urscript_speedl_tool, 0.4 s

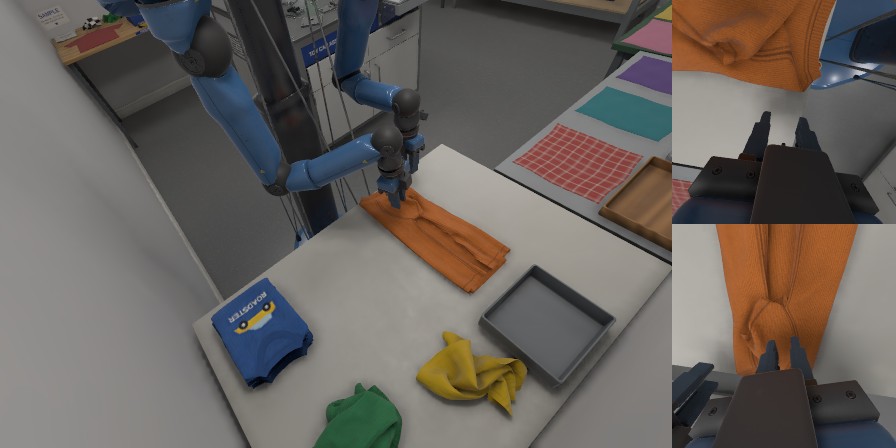R 65 725 635, 11 99 2, -57 8 -82, 20. L 117 746 798, 3 100 -4, -62 5 78, 38. Base. Camera 796, -13 78 61, 99 16 0

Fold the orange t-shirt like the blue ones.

speedl(in_tool([-0.055, 0.023, -0.004, -0.05, -0.05, -0.58]), a=5) # right
rq_move(187) # right
speedl(in_tool([0.022, 0.009, 0.000, 0.00, 0.00, 0.00]), a=5) # left
rq_move(153) # left
set_base([0.000, 0.000, 0.000])
